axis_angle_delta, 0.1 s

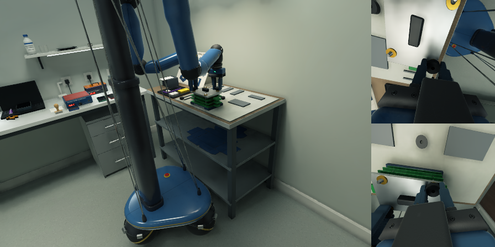R 442 -51 902, -1 0 -100, 33 -95 0, 30. L 345 69 901, 0 0 -100, -100 -9 0, 30. Base. Camera -430 -992 1296, 49 75 -44, 81 -58 -10

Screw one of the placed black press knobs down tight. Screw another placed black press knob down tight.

right position: 0.1 0.0 0.0; rotation: 0.00 0.00 -1.00 25.7; gripper: 2.0
left position: -0.1 -0.1 0.0; rotation: 0.00 0.00 -1.00 25.5; gripper: 2.0
base: 0.0 0.0 0.0
